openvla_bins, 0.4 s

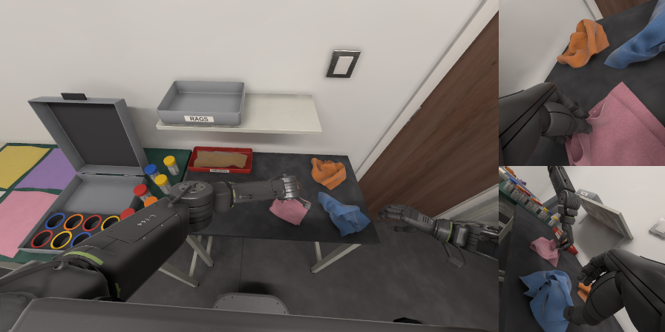R 460 189 620, -39 31 87, -69 -72 -6, 40, tips 13 13 105, 17 66 105, 3 66 105, -11 66 102, -23 68 92. L 175 128 759, -2 66 75, -53 63 -57, 0, tips 13 -37 105, 20 -47 107, 2 -40 105, -10 -38 102, -23 -39 92. Base. Camera 709, 0 -63 -78

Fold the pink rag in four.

128 128 128 128 128 128 127 128 128 128 128 128 128 128 128 128 128 128 128 128 128 128 133 130 141 110 119 135 0 128 128 128 128 128 128 128 128 128 128 128 128 128 128 128 128 128 128
